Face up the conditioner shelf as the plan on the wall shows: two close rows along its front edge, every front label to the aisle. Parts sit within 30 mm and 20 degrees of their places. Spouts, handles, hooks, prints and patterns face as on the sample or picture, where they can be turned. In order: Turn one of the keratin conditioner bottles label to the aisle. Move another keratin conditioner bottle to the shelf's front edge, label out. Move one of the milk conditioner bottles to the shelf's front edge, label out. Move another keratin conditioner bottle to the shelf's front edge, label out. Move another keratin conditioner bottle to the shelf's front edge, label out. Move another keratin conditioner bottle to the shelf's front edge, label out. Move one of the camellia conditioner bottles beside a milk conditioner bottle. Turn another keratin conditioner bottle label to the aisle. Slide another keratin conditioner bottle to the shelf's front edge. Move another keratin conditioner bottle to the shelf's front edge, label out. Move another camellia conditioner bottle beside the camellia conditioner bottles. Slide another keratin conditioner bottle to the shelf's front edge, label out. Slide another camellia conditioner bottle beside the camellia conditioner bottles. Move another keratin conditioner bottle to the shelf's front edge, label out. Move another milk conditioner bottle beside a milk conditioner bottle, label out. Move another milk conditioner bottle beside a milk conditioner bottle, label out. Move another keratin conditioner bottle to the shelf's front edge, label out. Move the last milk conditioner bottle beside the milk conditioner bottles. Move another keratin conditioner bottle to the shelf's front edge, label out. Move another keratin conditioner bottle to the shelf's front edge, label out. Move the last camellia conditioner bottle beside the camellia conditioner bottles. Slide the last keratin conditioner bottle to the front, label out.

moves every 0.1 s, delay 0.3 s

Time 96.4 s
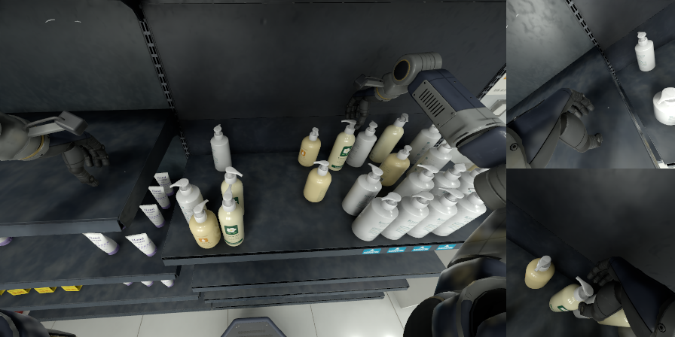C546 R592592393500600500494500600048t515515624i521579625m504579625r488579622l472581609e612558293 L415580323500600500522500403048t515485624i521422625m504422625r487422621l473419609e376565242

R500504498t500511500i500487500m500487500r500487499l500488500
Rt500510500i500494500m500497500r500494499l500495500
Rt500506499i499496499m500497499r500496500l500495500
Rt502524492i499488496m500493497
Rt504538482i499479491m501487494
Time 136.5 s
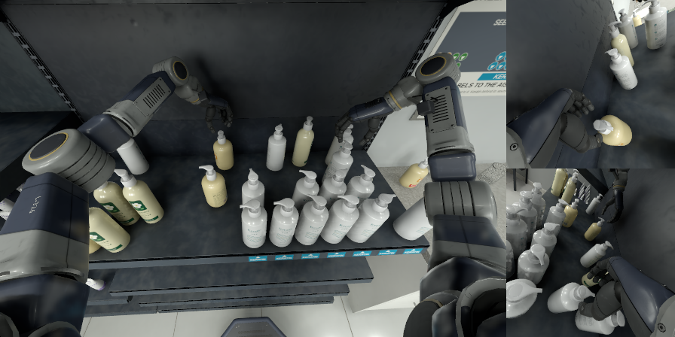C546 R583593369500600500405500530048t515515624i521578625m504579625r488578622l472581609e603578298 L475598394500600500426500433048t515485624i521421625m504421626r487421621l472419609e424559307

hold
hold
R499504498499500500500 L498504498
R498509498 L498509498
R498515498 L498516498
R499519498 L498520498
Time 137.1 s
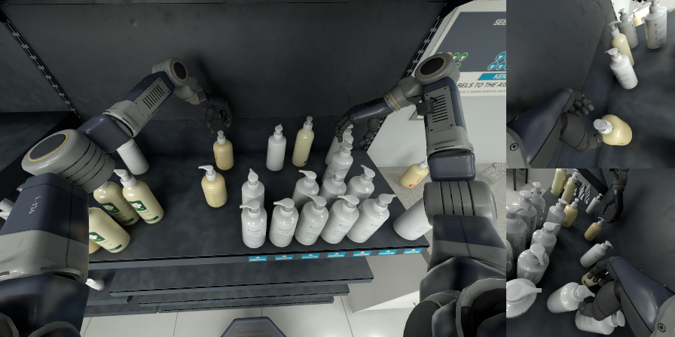C546 R583593369500600500405500530048t515515624i521578625m504579625r488578622l472581609e603578298 L474598394500600500426500433048t515485624i521421625m504421626r487421621l472419609e424559307

R499519498 L498520498
R498516498t500504500i500496500m500496500r500495500l501494500 L499516498t500496500i500504500m500505499r500504500l500504500
R499512498t500512500i500488500m500488500r500487500l501486500 L499512498t500488500i500512500m500513499r500512500l500511500
R499508498i500488500 L499508498m500512500r500512500l500511500
R499504498t500511500i500487500m500488500r500487499l500488500 L499504498t500489500i500511500m500511500r500512500l500511500
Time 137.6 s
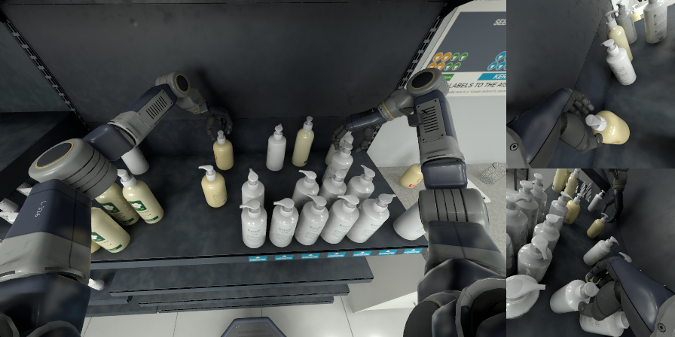C546 R583602369500600499405500530048t515515624i521578625m504579625r488578622l472581609e602584296 L474607394500600500426500433048t515485624i521421625m504421626r487421621l472419609e423564307

R499501498t500498500i500494500m500495500r500494499l500495500 Lt500491500i500504500m500504500r500505500l500505500
Rt500501499i500498499m499500500l500497500 Lt500502500i499500500m500501500r500505500l500506500
Rt502519495i499490497m500497498 Lt502486495i499509497m500504498
Rt504537487i499483494m500493497 Lt504470488i499518494m501509496r500502500
Rt506546479i499476491m501489495 Lt506458480i499525491m501513495
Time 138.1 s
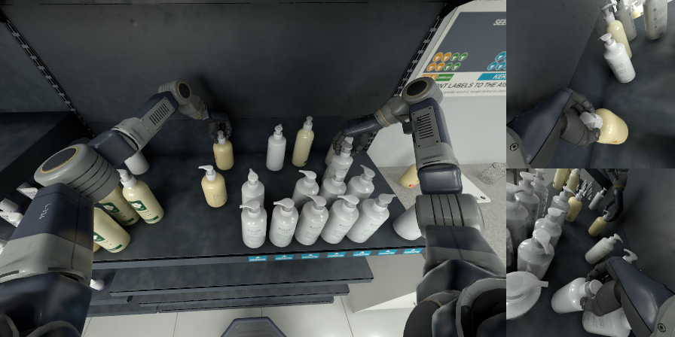C546 R582606369500600500405500530028t515524625i521567626m504566626r488562621l473564609e602586296 L474611394500600501426500433026t514474625i521432626m504434626r487436622l472433609e423566307

Rt506543479m501488495
R498498498t506543479i499473490m501486495r500498500l500498500 L499499498i499526491m500514495r500501500l500501500
R499494498500502500500i498472489e503495500 L496494497500499499500
R502490496500504500500 L491489494500497499500t505461481
R508487493501509500500 L481487489500495499500i499527490e480494490
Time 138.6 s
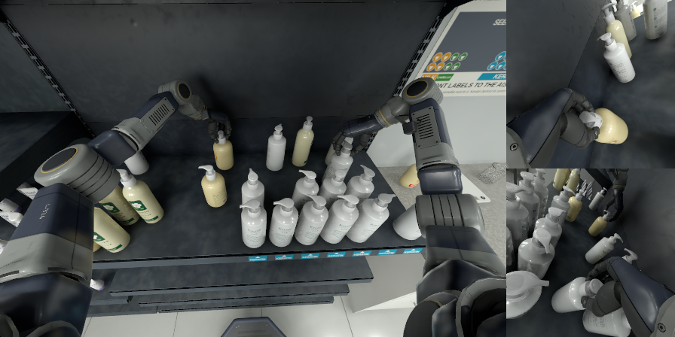C546 R583606369500600499405500530024t515527624i522568626m504567625r488562621l473564609e602586296 L474611394500600500426500433023t515471623i521432625m504434625r487438622l472436609e423567307

R512488488501515501500t507540480 L470489482501492499500e470495486
R517490482501522501500 L456490475501488499500e460499476
R521493479500527501500t507539482i497473490 L447493471501486499500e456500468
R523495478500530500500 L443496470501485500500e459500465
R523497479500530500500 L444498470500484500500e464501463
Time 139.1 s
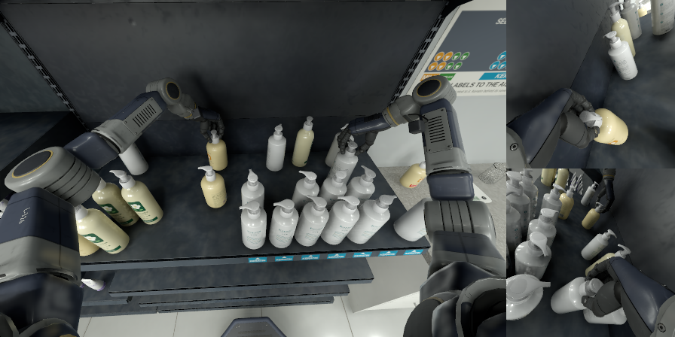C546 R586604366499600499410499543024t514528624i523568626m504567626r488560621l473562609e606588290 L466608389501600500431501427023t515470623i520431626m503435625r487439622l472437609e413565300

R522498479500529500500t506538483m500486494 L444498471499484500500t504462481m502514494e469500463
R520499479500528500500t506537483i495474490 L445498471499484500500e473500462
R517498478500526500500t506536484 L445498471500484500500e476497461
R513497478500524500500 L445497470500485500500e480496462
R510497477500522500500 L444498468500485500500e483499460
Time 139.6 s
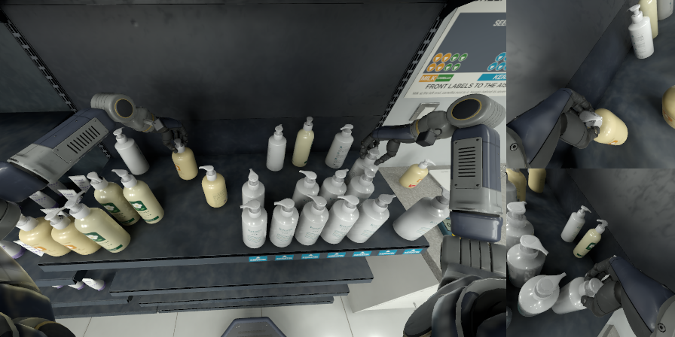C546 R599602356498600501446498584024t515528624i524568626m505567626r488560621l473562609e611599275 L436607375501600502456502410023t515470623i519431626m503435625r487439622l472437609e390565281

R509497477500522499500t501537483m501489495 L445497468500484500500e487500463
R508498475500523499500 L448498468499485500500e490498465
R506498474500525500500 L453498469500486500500t503462482e493498467
R505498471499527500500t499538483i502473490e494512490 L462498471500488500500e495499470
R504498468500529500500e494512493 L472497474500491500500e497499475
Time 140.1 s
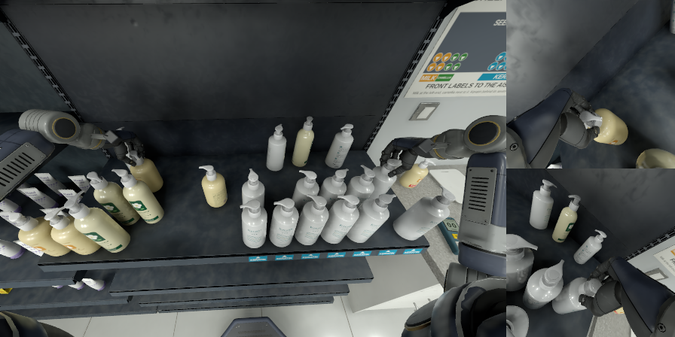C546 R607602345499600502489498599024t520527624i518568626m503565625r488560621l473562609e611607264 L405607360501600502485503401023t515470623i519431626m503435626r487439622l472437609e379565257

R502498467500530500500t498538483m501489496e495510494 L480498477500493500500e498500480
R501497468499530500500e496505497 L484496479500493500500e499498482
R500499472499526500500e498503497 L487498479500493500500t503463483e500498482
R500499477500521500500e511493489 L489498477500494500500e500498481
R501499483499514500500t502536484m501487494e520486484 L490498476500494500500
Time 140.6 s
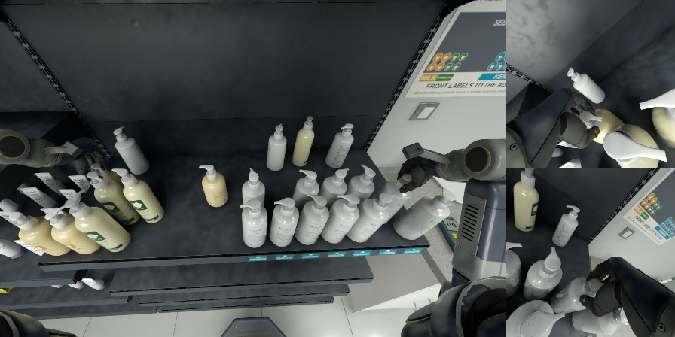C546 R609602329501600503541497591024t517528624i520568626m503566625r488560621l473562609e607613258 L386607345500600503506503400023t514470623i519431626m503434626r487439622l472437609e376565240

R501500489499508500500e517486488 L493498476499494500500
R501499494500504500500e509492494 L495498480500495501500
Rt504535485i500474490 L497499485500497501500
L498499492500498500500
Lt503464483i501526490
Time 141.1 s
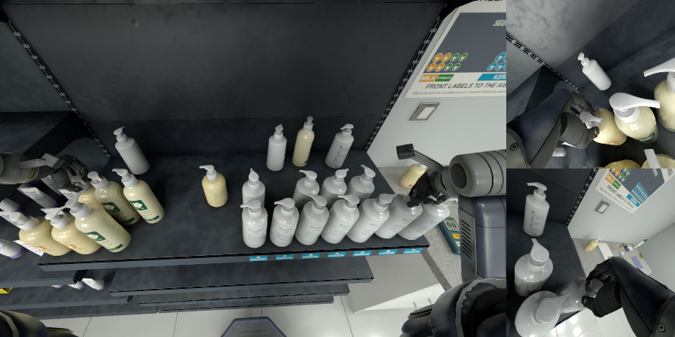C546 R609603319501600502570498571024t514528624i520568626m503567626r488560621l473562609e612610252 L379607334500600502518502402023t514471623i519431626m503434626r487439622l472437609e377564229

Rt505536484m501486494
L501497498
L501497497t505464484i498524491
hold
R502498497t507536484m500485494 L501497497
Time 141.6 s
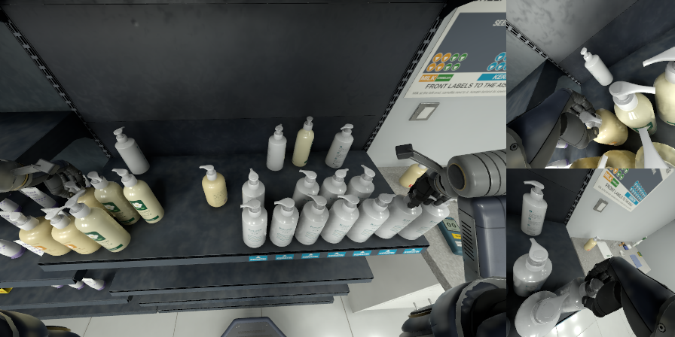C546 R609603319501600502571498570024t513528624i524567626m504567626r488560621l473562609e612610251 L378608330500600502522502402023t512471623i522432626m504434626r487439622l472437609e377565225

R502499497 Lt508464484
L501497498
hold
hold
hold
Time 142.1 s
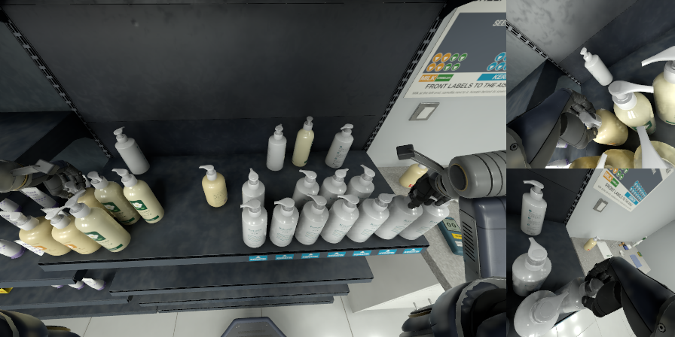C546 R609603319501600502571498571024t514528624i524567626m504567626r488560621l473562609e612610251 L378608330500600502522502402023t511471623i522432625m504434626r487439622l472437609e377565225

Lt508464484
hold
Rt507536484i496474490
hold
hold
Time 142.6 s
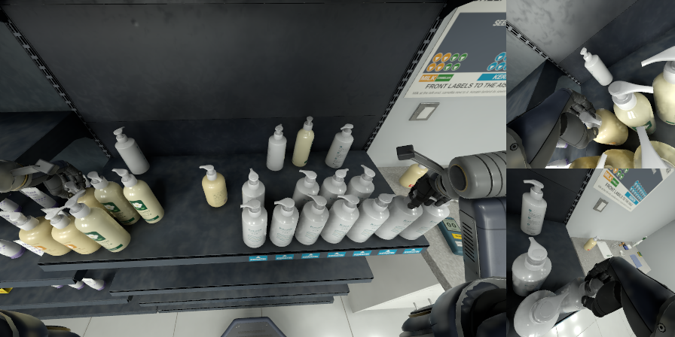C546 R609603318501600502571498571024t514528624i524567626m504567626r488560621l473562609e612610251 L378608330500600502522502402023t512471623i522432625m504434626r487439622l472437609e377565224

hold
hold
hold
hold
Lt507464484
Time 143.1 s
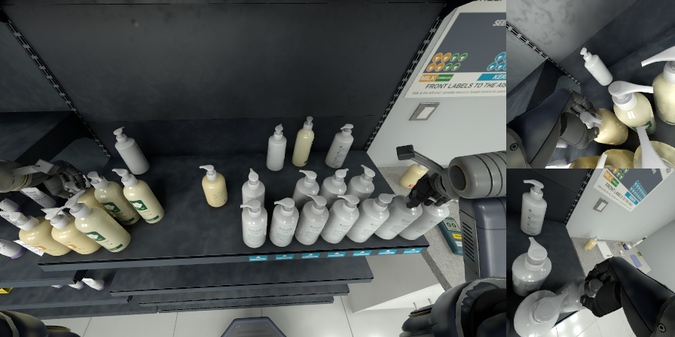C546 R609603319501600502571498571024t517527624i523568626m504566625r488560621l473562609e612610251 L378608330500600502522502402023t514471624i522432625m504434626r487439622l472437609e377565224

hold
hold
hold
hold
hold
